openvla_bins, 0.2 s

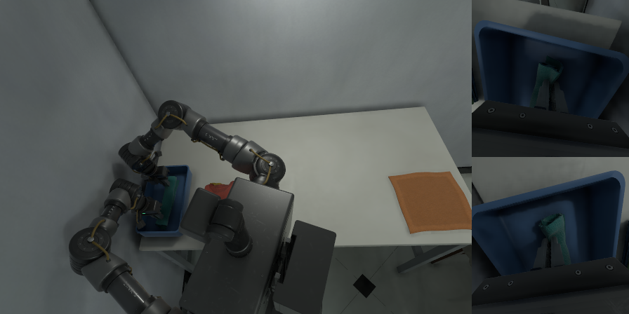R -329 126 1218, 30 53 79, 95 -13 -27, 5. L -336 261 1129, 29 53 80, -95 13 27, 7. Base. Camera 1074, -14 -55 -83

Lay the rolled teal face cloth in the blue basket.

119 130 130 128 123 131 0 119 129 131 128 123 131 11 128 128 128
